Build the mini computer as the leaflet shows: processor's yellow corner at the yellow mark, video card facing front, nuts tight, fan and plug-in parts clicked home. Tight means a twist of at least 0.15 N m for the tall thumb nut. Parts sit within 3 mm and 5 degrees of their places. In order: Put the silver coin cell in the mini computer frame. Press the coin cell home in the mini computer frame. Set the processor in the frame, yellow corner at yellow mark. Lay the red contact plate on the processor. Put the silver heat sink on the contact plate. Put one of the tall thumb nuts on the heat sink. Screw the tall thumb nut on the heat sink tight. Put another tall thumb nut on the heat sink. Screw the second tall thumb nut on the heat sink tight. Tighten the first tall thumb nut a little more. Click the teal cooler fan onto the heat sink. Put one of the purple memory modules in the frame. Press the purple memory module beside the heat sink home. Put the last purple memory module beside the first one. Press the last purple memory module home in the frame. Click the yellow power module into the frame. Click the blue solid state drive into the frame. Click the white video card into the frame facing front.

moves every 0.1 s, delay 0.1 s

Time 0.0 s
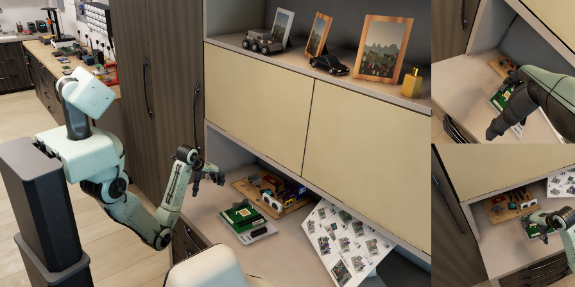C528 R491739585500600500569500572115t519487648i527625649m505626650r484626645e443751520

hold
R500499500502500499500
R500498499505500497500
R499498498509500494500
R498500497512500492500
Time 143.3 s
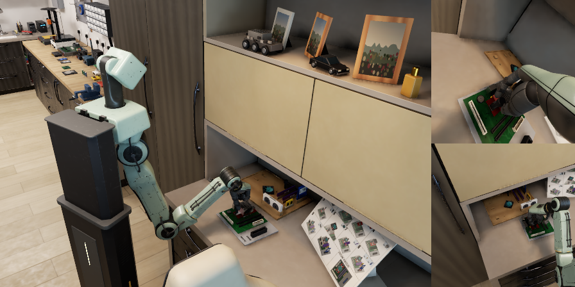C528 R528767591500600500550500587000t505543649i535565649m508554584r487551575e449759544

Rt514509499i495490497
Ri495490496
Rt514509498i494490495
Rt514511497i493490495
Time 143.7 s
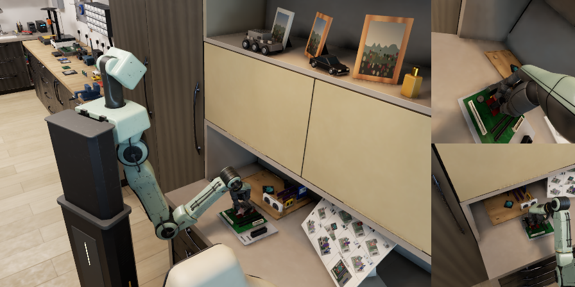C528 R528767591500600500550500587000t507541649i533567650m508554584r487551575e449759544

Rt515512496
Rt515514495i495488494
Rt514515495i496487494
Ri496486495
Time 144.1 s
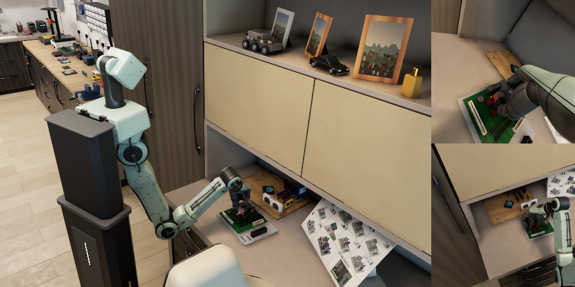C528 R528767591500600500550500587007t515537649i526571650m508554584r487551575e449759544

Rt510517495
Rt502499500i498502500
R499500500t501496499i500505499
Rt499496499i501505499
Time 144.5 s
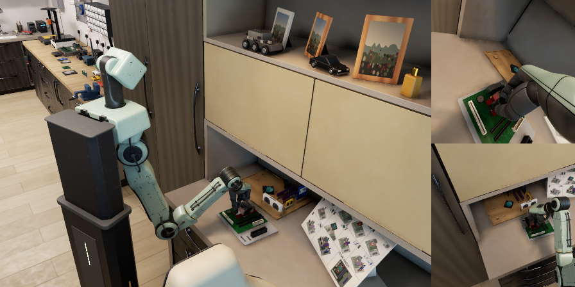C528 R528767591500600500550500587011t519535649i521574650m508554584r487551575e449759544

Rt495498500i506502500
Rt488502500i511498500
Rt486507500i514493500
Rt489509500i510492500
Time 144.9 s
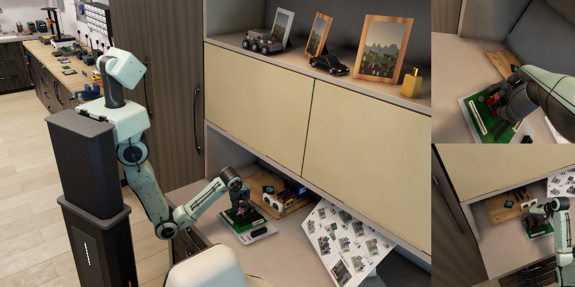C528 R528767591500600500550500587012t510534649i530575650m508554584r487551575e449759544

Rt498510500i503491500
Rt507513499i495488497
Rt513514498i492485495
Rt514509499i494490496
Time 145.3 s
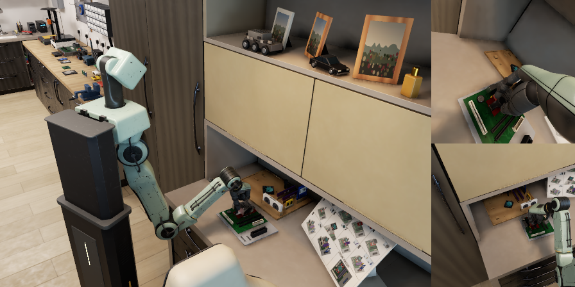C528 R528767591500600500550500587000t505543649i535565649m508554584r487551575e449759544

hold
Rt514509498i495490496
Rt514511497i494490495
Rt514512496i493489495
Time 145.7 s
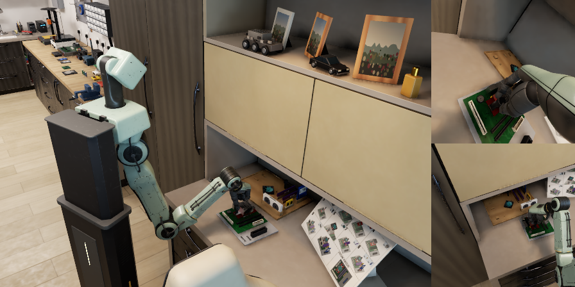C528 R528767591500600500550500587001t508540649i533567650m508554584r487551575e449759544

Rt514513495
Rt513515495i495487494
Rt512517495
Ri498486495
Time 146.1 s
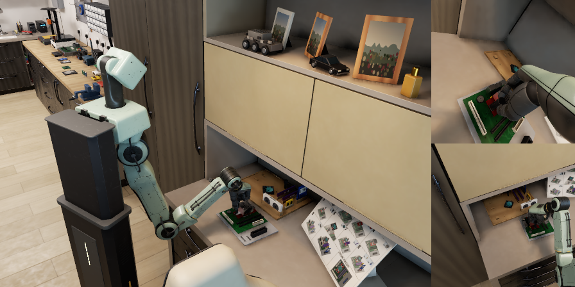C528 R528767591500600500550500587007t516536649i524571650m508554584r487551575e449759544

Rt503500499i498502500
Rt501497499i499504500
Rt501496500i500505500
Rt497497500i503503500
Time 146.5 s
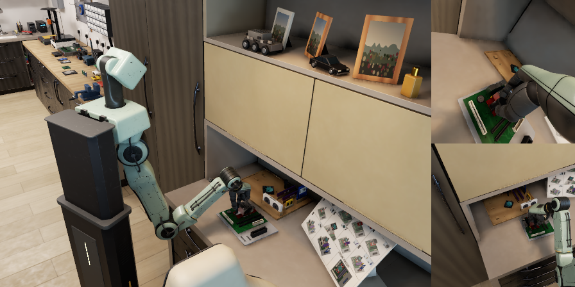C528 R528767591500600500550500587012t519534648i522576650m508554584r487551575e449759544

Rt491501500i509499500
Rt486505500i513495500
Rt486508500i512492500
Rt494509500i506492499
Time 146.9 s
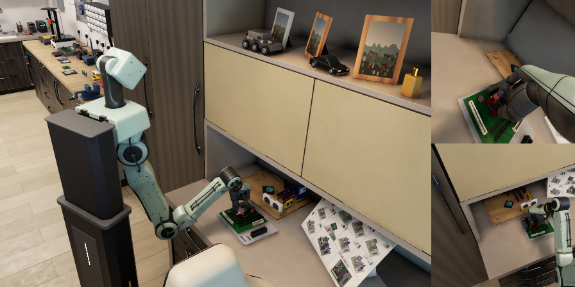C528 R528767591500600500550500587007t505537649i535572650m508554584r487551575e449759544

Rt504512499i498489498
Rt511514498i493486496
Rt513514497i493486495
Rt514509499i495490496
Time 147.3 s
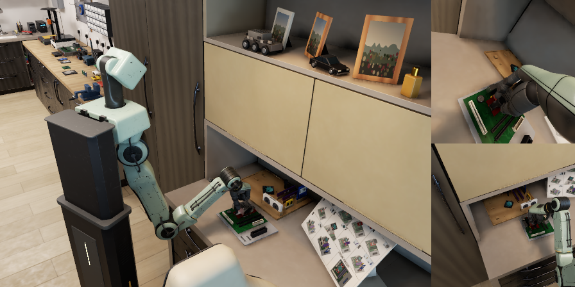C528 R528767591500600500550500587000t505543648i534565650m508554584r487551575e449759544

Ri495490496
Rt514510498i494490495
Rt514511497i493490495
Rt515512496
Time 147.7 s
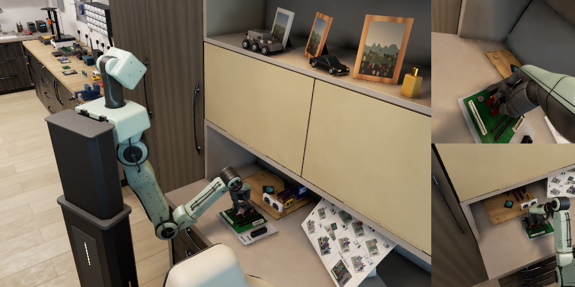C528 R528767591500600500550500587001t508540649i532568650m508554584r487551575e449759544

Rt514514495i494488494
Rt513516495
Ri497486495
Rt509517494
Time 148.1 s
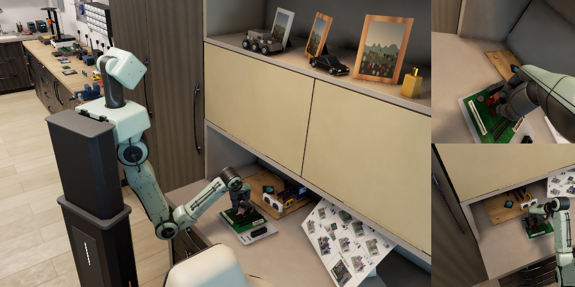C528 R528767591500600500550500587007t517537649i523572650m508554584r487551575e449759544

Rt502498499i499503500
Rt500495500i500505500
R499500500t498496500i502504500
Rt493499500i507501500
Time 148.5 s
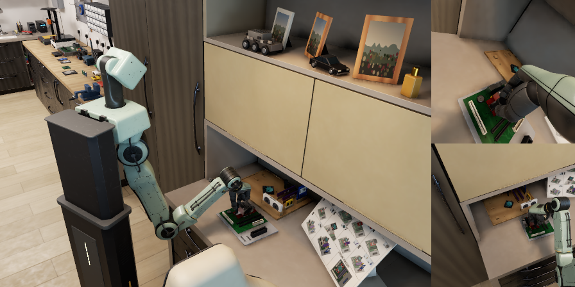C528 R528767591500600500550500587012t519534649i522576650m508554584r487551575e449759544

Rt488504500i512497500
Rt486508500i513493500
Rt490509500i508492500
Rt500510499i501490498
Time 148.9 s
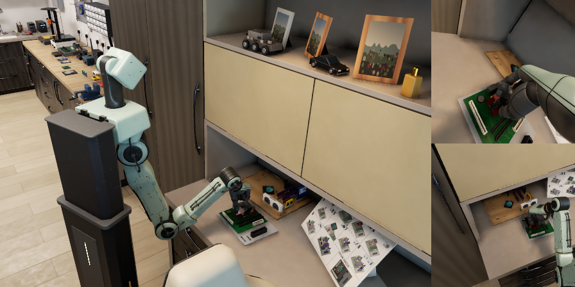C528 R528767591500600500550500587006t505538649i536572650m508554584r487551575e449759544

Rt509513498i495487496
Rt513514498i493485495
Rt514509500i494490497
Rt514509499
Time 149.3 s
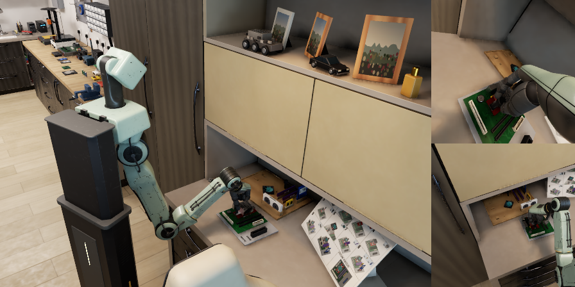C528 R528767591500600500550500587000t506543649i535564649m508554584r487551575e449759544

Rt514509498i494490495
Rt514511497i494490495
Rt514512496i493489494
Rt514514495i494488494
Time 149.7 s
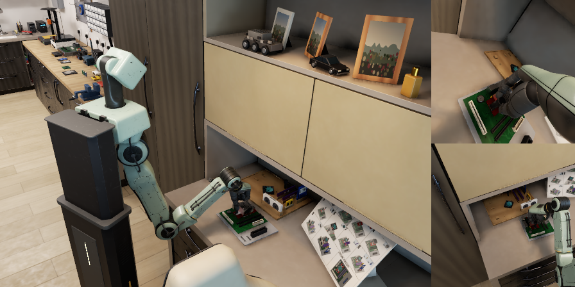C528 R528767591500600500550500587003t510539649i531568650m508554584r487551575e449759544

Ri495487495
Rt512516495i496486495
hold
Rt503499499i498502499
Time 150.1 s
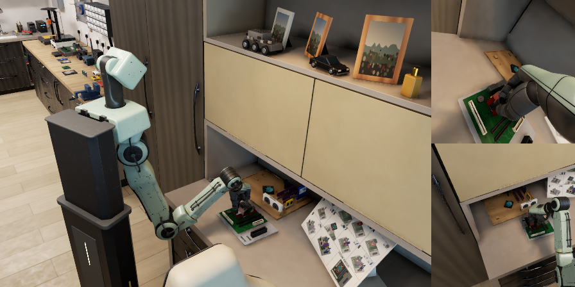C528 R528767591500600500550500587007t517536649i522572650m508554584r487551575e449759544

Rt501496499i500505499
Ri501505500
Rt495498500i504502500
Rt489502500i510498500
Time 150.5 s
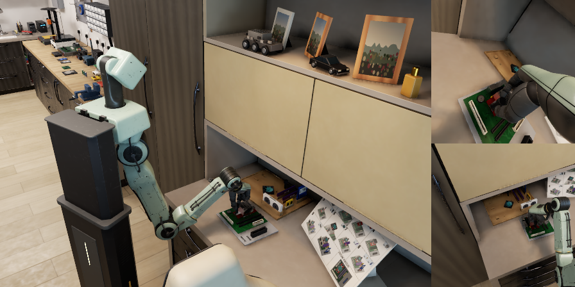C528 R527767591500600500550500587013t519533648i522577650m508554584r487551575e449759544

Rt485506500i513494500
Rt488508500i512492500
Rt496509500i504492500
Rt506512499i497489497
